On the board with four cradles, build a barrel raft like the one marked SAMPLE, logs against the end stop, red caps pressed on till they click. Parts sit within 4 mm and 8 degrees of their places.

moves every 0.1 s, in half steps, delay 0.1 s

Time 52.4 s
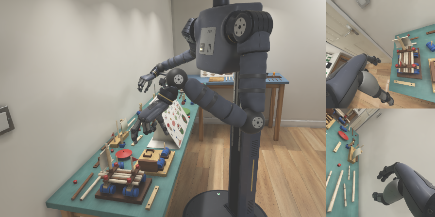C520 R462601638454588487446461425038t515521625i523573626m506573625r490540566l479539560e561540636 L488590429500600500594500533096t515512623i524395624m506394625r490460566l478461560e579585434

R500542500e500542500 L501542499e501542501
R500538500e500540500 L500540500e499540499
R501538499e500540500 L500538500e499540499
R501540499e500540500 L500540500e500540500
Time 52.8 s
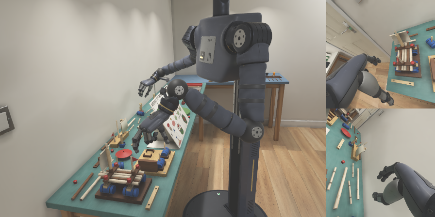C520 R462610638454588487446461425038t515521625i523573626m506573625r490540566l479539560e561549636 L488599429500600500594500533096t515512623i524395624m506394625r490460566l478461560e579595434

R500540500e500540500 L500540500e500540500
R500540500e500540500 L500540500e500540500
R500538500e500540500 L500538500e499540501
R500538500e500538500 L500538500e499540501
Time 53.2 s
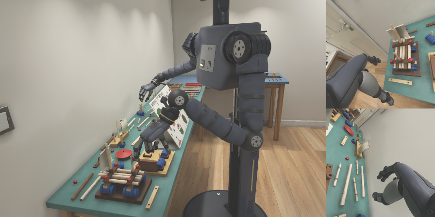C520 R462619638454588487446461425038t515521625i523573626m506573625r490540566l479539560e561558636 L488608429500600500594500533096t515512623i524395624m506394625r490460566l478461560e579604434

R500538500e500538500 L500538500e499540499
R500538500e500540500 L500538500e499540499
R500538500e500540500 L500538500e499540499
R500532500e501536501 L500532500e496540498
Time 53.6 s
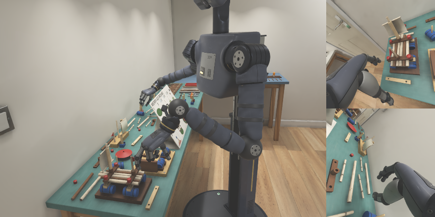C520 R462628638454588487446461425038t515521625i523573626m506573625r490540566l479539560e562567636 L488616429500600500594500533096t515512623i524395624m506394625r490460566l478461560e578612434

R500522500e503526503 L501522499e493532498
Re501512501 L501510499e496516498
hold
R501502499 L500502500
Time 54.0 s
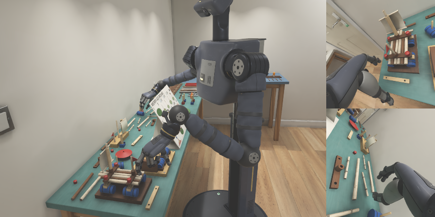C520 R462631638454588487446461425038t515521625i523573626m506573625r490540566l479539560e562570637 L488620429500600500594500533096t515512623i524395624m506394625r490460566l478461560e577617434

hold
hold
L475482499t500498501i500503501m500502500
L448462496500502500500t500490501i500513501m500510500
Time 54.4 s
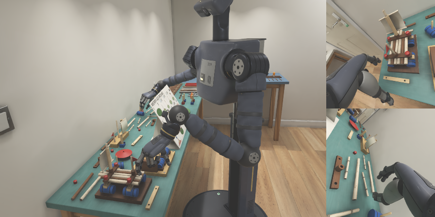C520 R462632638454588487446461425038t515521625i523573626m506573625r490540566l479539560e562570637 L488620429500600500594500533096t515512623i524395624m506394625r490460566l478461560e578617434

L421444493500504500500t500489501i500515501m500512500e401472474
L405432494t500486501i500512500m500512500e386454457
L395428495500504500500t500496501i500499500m500501500e383444466
L392432500t500486501i500504501m500507500r500499498l501500498e390434467
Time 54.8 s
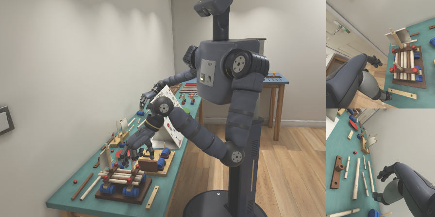C520 R462632638454588487446461425038t515521625i523573626m506573625r490540566l479539560e562570637 L469607427500600500595500531075t515499625i524410626m506407625r490460566l478461560e551607427

L390442513501504501500t500499500i500501500m500501500r500499500l501500500e402428472
L392458527500506503500t500489500i500507500m500507500r500500499l500500499e415428480
L414478566500506503500t501482498i499510499m500510499r500500497l500500498e435438488
L445494603501506501500t500501500i500499500m500502500r500500501l500500501e451448493
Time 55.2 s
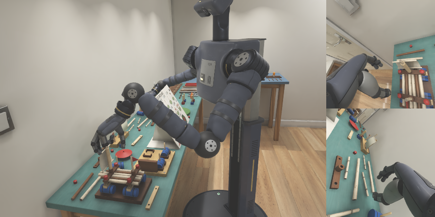C520 R462632638454588487446461425038t515521625i523573626m506573625r490540566l479539560e562570637 L446596432501600500596499527064t515491625i524413626m506411625r490460565l479461559e531591422

L471500623501506501500t500508499m500498500e459454497
L488504630500506503500r500500502l500500502e463460504
L498522626501506501500e470482530
L500542619503508500500e480510553
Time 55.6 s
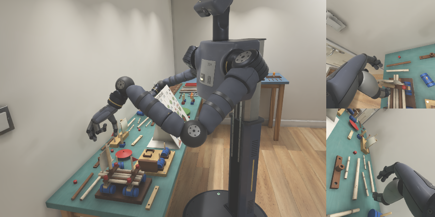C520 R462632638454588487446461425038t515521625i523573626m506573625r490540566l479539560e562570637 L440596459500600499597500523068t515494624i524411626m506411625r490460566l479461560e523583424

L499570598500508500500e497528554
L499596574500506500500e512538543
L501612545501506501500e524542527
L502612520e529540514
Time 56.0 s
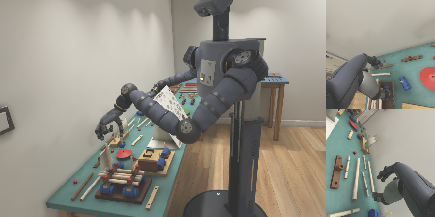C520 R462632638454588487446461426038t515521625i523573626m506573625r490540566l479539560e562570637 L440610477500600499598500519069t515495624i524411626m506411625r490460566l478461560e523588433

L501590507501502501500
L501562501
L503532500500502500500
L501510499
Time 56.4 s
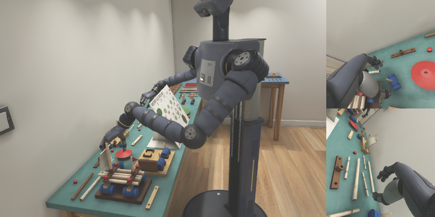C520 R462632638454588487446461425038t515521625i523573626m506573625r490540566l479539560e562571637 L440631480500600500599500516069t515495624i524411626m506411625r490460566l478461560e528595436

hold
hold
hold
L499534499500498500500
L500566497501496501500
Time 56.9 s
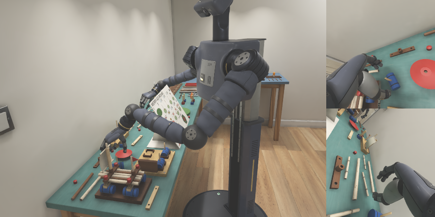C520 R462632638454588487446461425038t515521625i523573626m506573625r490540566l479539560e562571637 L439634480500600499599500516069t515495624i524411626m506411625r490460566l478461560e529596436

L501574499
L500562497t500494500i500502499m500504500
L501542499500500500500m500505500
L500522500t500494500i500503500
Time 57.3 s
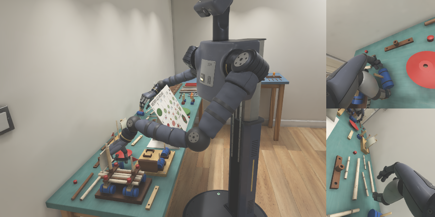C520 R462632638454588487446461425038t515521625i523573626m506573625r490540566l479539560e562571637 L440647479500600500598500518063t515491624i523413625m506414625r490460566l478461560e532599438

L500510500t500495500i500506500m500505500
Lt500496500m500505500
Lt500496500i500505500m500505500
Lt500501500i500505500m500501500
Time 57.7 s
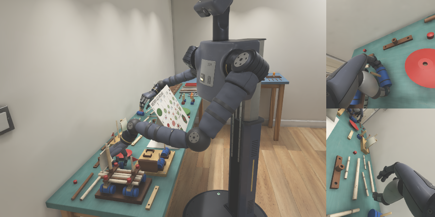C520 R462632638454588487446461425038t515521625i523573626m506573625r490540566l479539560e562571637 L440649480500600500598500518054t515488624i523418625m506419625r490460566l478461560e532600439

Li500505500m500499500
Lt500497500i500501500m500502500
Lt500488499i500502500m500505499r500500498l501500498
Lt501481498i500505499m500508498r500500497
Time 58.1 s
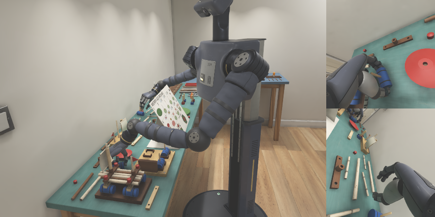C520 R462632638454588487446461425038t515521625i523573626m506573625r490540566l479539560e562571637 L440649480500600500598500518054t515489624i524420625m506419625r490460566l478461560e532600439

L500496500t501482498i499508499m500508498l501500497
L500478500t501482498i499510499m500510498r500500497l501500497
L500456500500502500500r500500497e492486485
L508444503500512500500l501500498
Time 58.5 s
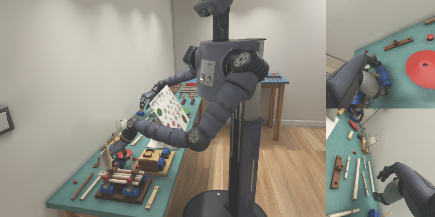C520 R462632638454588487446461425038t515521625i523573626m506573625r490540566l479539560e562570637 L440644480500600500599500517051t515486624i524420625m506420625r490460562l479461556e531598437

L517444509500526500500t501482497r500500497l500500498
L526464517500542500500
L534488520499554499500r500499497l500500498
L539498522500558497500
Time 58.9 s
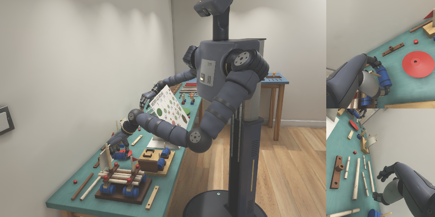C520 R462632638454588487446461425038t515521625i523573626m506573625r490540566l479539560e562570637 L445636483500600499599500487051t515486624i524420625m506420625r490460559l479461554e532596430

L537498523501560499500
L538500525501562501500r499499498l500499499
L538500525501562501500
L540498523501560499500
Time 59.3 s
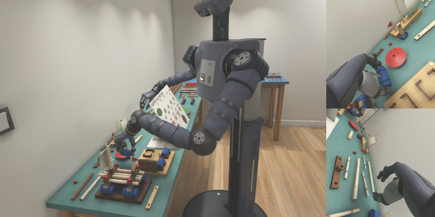C520 R462632638454588487446461425038t515521625i523573626m506573625r490540566l479539560e562570637 L453636488499600499586500449051t515486624i524420625m506420625r490459557l479460552e534595424

L537498523501560499500r500499499l500499499
L537498523501562499500
L537500523501562499500
L538500525500560500500
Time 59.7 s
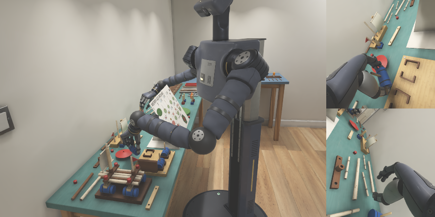C520 R462632638454588487446461425038t515521625i523573626m506573625r490540566l479539560e562570637 L462635493500600500549500413051t515486624i524420625m506420625r490458556l478459551e532590419

L538498525500560500500
L538498525501560499500
L537500523500560497500
L536502522500556500500
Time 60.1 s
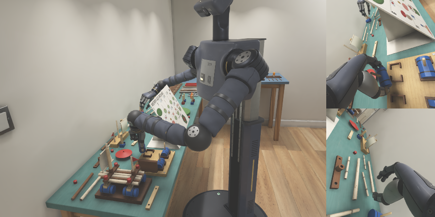C520 R462632638454588487446461425038t515521625i523573626m506573625r490540566l479539560e562570637 L471635499500600500505500400051t515486624i524420625m506420625r490458556l478459551e528588422

L530508519500550500500
L523518514500536500500
L514522509500522500500
L508518503500510497500
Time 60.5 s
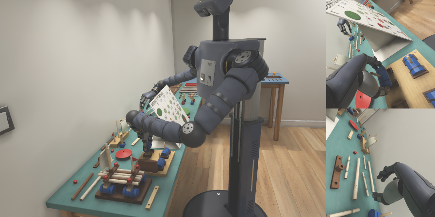C520 R462632638454588487446461425038t515521625i523573626m506573625r490540566l479539560e562570637 L476639502499600500476500403051t515486624i524420625m506420625r490458556l478459551e525588427

hold
L500500500500500500500
hold
L500500500499500501500
L499502501490502504500
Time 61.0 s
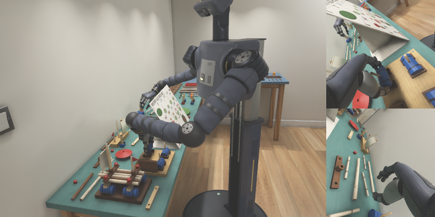C520 R462632638454588487446461425038t515521625i523573626m506573625r490540566l479539560e562570637 L476639502500600500475500403051t515486624i524420625m506420625r490458556l478459551e525588427

L499504501481502506500
L499506501486500505500
L499508501
L501506504
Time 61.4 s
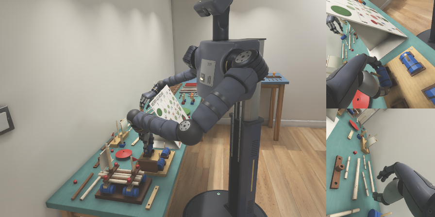C520 R462632638454588487446461426038t515521625i523573626m506573625r490540566l479539560e562570637 L476641502497600491474490404051t515486624i524420625m506420625r490458556l478459551e523587429

L503504506501500499500
L503504503510500496500
L500506497517500495500
L499512493513500496500
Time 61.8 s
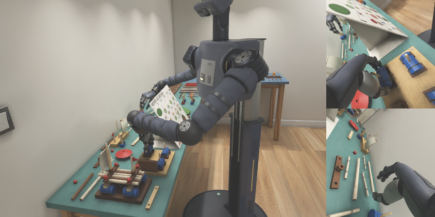C520 R462632638454588487446461425038t515521625i523573626m506573625r490540566l479539560e562570637 L476642503499600496474495403051t515487624i523421625m506421625r490458556l478459551e525588429

L499516493506500497500t501486498i500506499m500506499r500499500l500499500
L499510496t500495500i500502500m500502500l500499500
Lt500501500i500499500m500499500r500501500l500501500e497496494
Lt500502500i500498500m500498500r500501500l500501500
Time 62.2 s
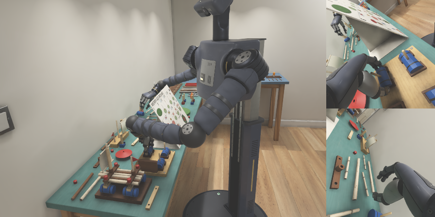C520 R462632638454588487446461425038t515521625i523573626m506573625r490540566l479539560e562571637 L476644503500600500474500403052t516488624i524420625m506421625r490457556l478458551e525589429

Lt500503500i500497500m500496500
L499502499500500500500t500504500i500496500m500496500
Lm500496501
Lm500498500
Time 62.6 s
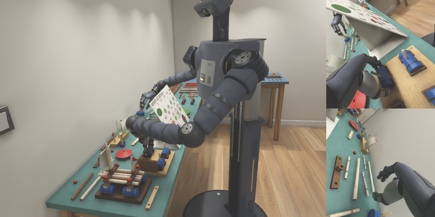C520 R462632638454588487446461425038t515521625i523573626m506573625r490540566l479539560e562571637 L476644502500600500474500403059t515491624i524417625m506417625r490458556l478459551e525589428

Lr500500502l501500501
Lt500499500r500500504l501500503
Lr500501503l501501503
Lr500501506l501501506
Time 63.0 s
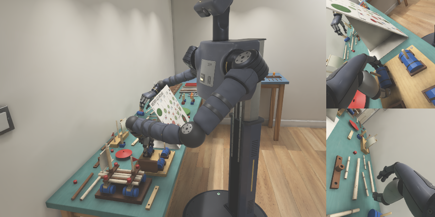C520 R462632638454588487446461425038t515521625i523573626m506573625r490540566l479539560e562571637 L476644502500600500474500403061t516492624i524415625m506415625r490459559l478459553e525589428

hold
L501496499r500500504l500500503
L501474499r500500502l500500502
L503446497r500500502
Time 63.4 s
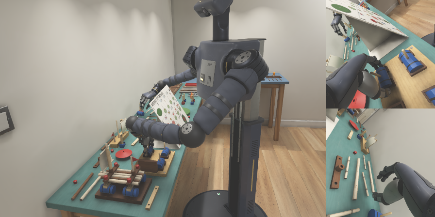C520 R462632638454588487446461425038t515521625i523573626m506573625r490540566l479539560e562571637 L476643502500600500474500403061t516491624i524415625m506415625r490459564l479460558e525588428

L522422488504500499500
L545410475510500496500
L566408462514500495500r500500501
L573414450519500494500
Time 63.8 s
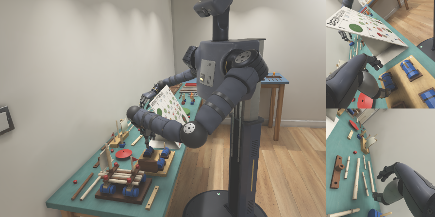C520 R462632638454588487446461426038t515521625i523573626m506573625r490540566l479539560e562571637 L483626499501600505474505404061t516491624i524415625m506415625r490460565l479461559e529585416

L561440424526500493500
L536470400529500490500e580498425
L506490387529500490500e567494442
L479500387527500491500e543494464
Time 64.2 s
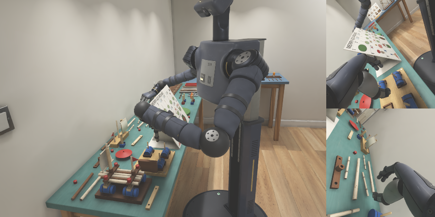C520 R462632638454588487446461425038t515521625i523573626m506573625r490540566l479539560e562571637 L494614481506597524475525406061t516491624i524415625m506415625r490460566l479461559e545585401

L475504410520502493500
L480502440514502495500
L489502470
hold
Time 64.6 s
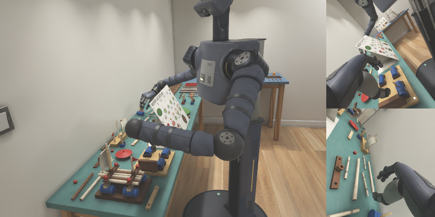C520 R462632638454588487446461425038t515521625i523573626m506573625r490540566l479539560e562571637 L489614465510592538476539411061t516491624i524415625m506415625r490460566l479461559e548584398

L500500500
hold
hold
B501500491
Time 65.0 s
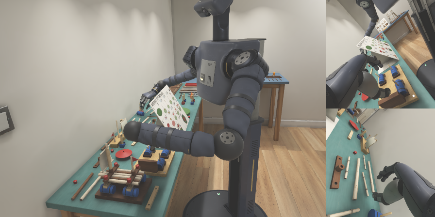C520 R462632638454588487446461425038t515521625i523573626m506573625r490540566l479539560e562571637 L489614464510592538476539411061t516491624i524415625m506415625r490460566l479461559e548584398

B502500476
R501500501 B502500459
R501500504 L500500503 B503500446
R504500504 B504500438
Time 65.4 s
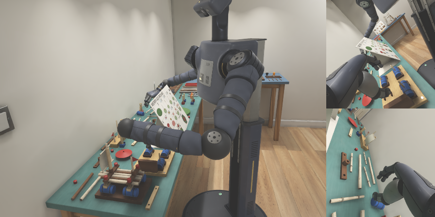C520 R476632651453588492438461432038t515521625i523573626m506573625r490540566l479539560e575570638 L483614475514592536466539414061t516491624i524415625m506415625r490460566l479461559e534584402

L500500503 B504500435
B504500436
B503500442
B503500453
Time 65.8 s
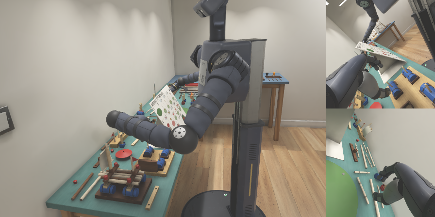C520 R503632668453588501426461445038t515521625i523573626m506573625r490540566l479539560e597571636 L475614494521592533450539423061t516491624i524415625m506415625r490460566l479461559e511584413

R499500499 B502500467
L500500497 B501500484
R496498498 L500500494
R497498497
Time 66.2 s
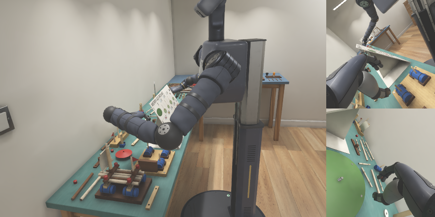C520 R512632673453588504423461450038t515521625i523573626m506573625r490540566l479539560e604571635 L474614501523592531445539426061t516491624i524415625m506415625r490460566l479461559e504584418

hold
hold
hold
R477490478503496494500t500496500i500504500m500505500
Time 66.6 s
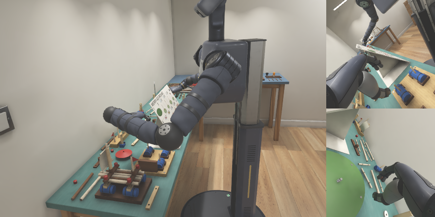C520 R511632672453588504423461450038t515521625i523573626m506573625r490540566l479539560e604571635 L474614500523592531445539426061t516491624i524415625m506415625r490460566l479461559e505584417

R451478455508492488500
R428468435515488481500m500504500
R409466423518484478500
R393474427520478477500
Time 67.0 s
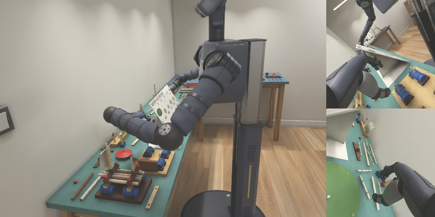C520 R497626659464593510424477440046t515517625i523577626m507577625r490540566l479539560e598558643 L474614500523592531445539426061t516491624i524415625m506415625r490460566l479461559e505584417

R384484443523476474500e364404567
R377498474524476476500e327408554
R370512499525478477500
R373522518525480480500e322472499 Le501500499
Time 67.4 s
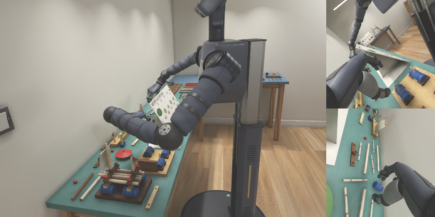C520 R470626653479596521434502425046t515517625i523577626m507577625r490540566l479539560e562540654 L474614500523592531445539426061t516491624i524415625m506415625r490460566l479461559e505584417

R385528525522482483500e345502478
R417530521515488487500
R442516520512492492500
R471506513
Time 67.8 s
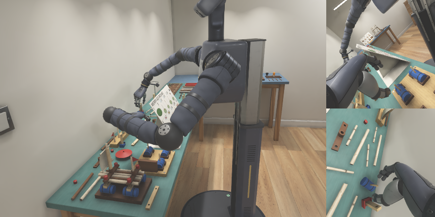C520 R451632658487594531443519420046t515517625i523577626m507577625r490540566l479539560e535542649 L474614500523592531445539426061t516491624i524415625m506415625r490460566l479461559e505584417

hold
hold
hold
hold
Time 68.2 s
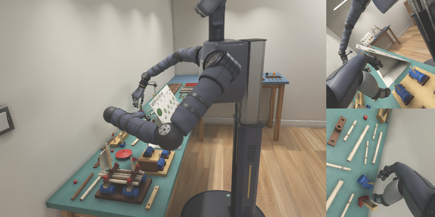C520 R450632659487594532443520420046t515517625i523577626m507577625r490540566l479539560e533542649 L474614500523592531445539426061t516491624i524415625m506415625r490460566l479461559e505584417

hold
R502532496
R503564494
R502574496501498499500
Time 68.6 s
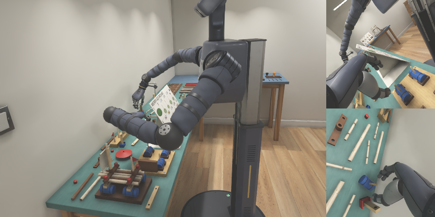C520 R450639658487594532443520420046t515517625i523577626m507577625r490540566l479539560e531546648 L474614500523592531445539426061t516491624i524415625m506415625r490460566l479461559e505584417

R499564499t500506500i500494500m500496500
R500544500t500507500m500495500
R503522500t500507500i500494500m500495500
R501508499t500506500i500493500m500495500
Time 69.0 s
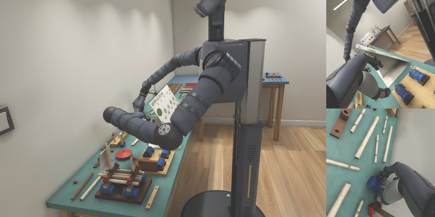C520 R450649658487594533444520420035t515523625i523572626m506573625r490540566l479539560e528552645 L474614500523592531445539426061t516491624i524415625m506415625r490460566l479461559e505584417

Rt500505500i500493500m500495500
Rt500500499i500498500m500495500
Ri500499499m500495500
Rt500507498i500494498m500499499
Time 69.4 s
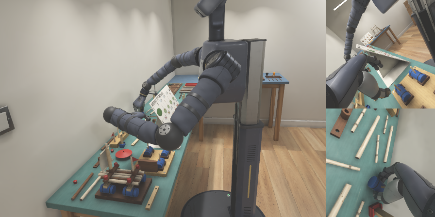C520 R450649658487594533444520420032t515522625i523569626m506568626r490540566l479539560e528552645 L474614500523592531445539426061t516491624i524415625m506415625r490460566l479461559e505584417

Rt501515497i500491498m500497498r500500498l500500498
Rt501521495i499489497m500494497r500500497l501500497
Rt502522495m499492498
R500494500t502520495i498489497r500500497l501501497
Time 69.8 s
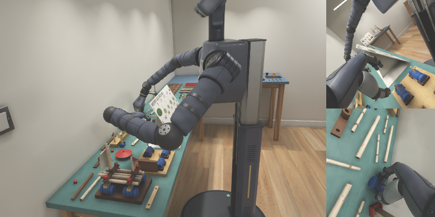C520 R450649658487594533444520420029t514525624i524567626m507568625r490540563l479539557e528552645 L474614500523592531445539426061t516491624i524415625m506415625r490460566l479461559e505584417

R500474500t503520495r500500497
R502452496500502500500m500492497l500500498
R504436475500512500500r500500497l500500498
R508434449500522500500e532444520
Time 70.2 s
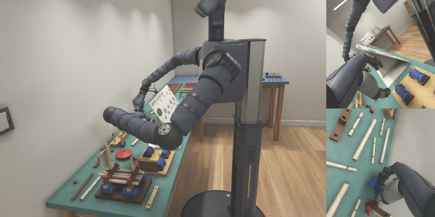C520 R450640656489594533441520422028t515525624i524568626m506568625r490540560l479540555e532546648 L474614500523592531445539426061t516491624i524415625m506415625r490460566l479461559e505584417

R510452437500526500500r500501497l500501498e523448514
R510474434500528500500e511460506
R510484434500530500500e506472503 Le500496500
R511484431500530500500r499501498l500501498e504486502
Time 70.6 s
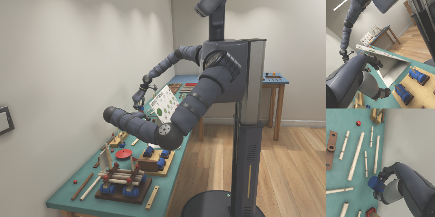C520 R453633641495593535426520436028t515525624i524568626m506568625r490541558l479541553e536537650 L474614500523592531445539426061t516491624i524415625m506415625r490460566l479461559e505583417

R512484427499530499500e507502505
R511482426500532500500e504510502 Le499500501
R511480423500536500500r500502499e497516500 Le501500499
R513476404500542500500e482516492
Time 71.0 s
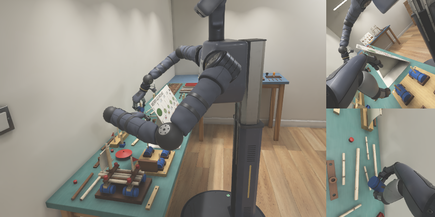C520 R456629625504594535413521455028t515525624i524568626m506568625r490542556l478541551e536538650 L474614500523592531445539426061t516491624i524415625m506415625r490460566l479461559e505584417

R516472386499550501500
R516468378500554503500
R518468376500554500500
R519470375500554500500
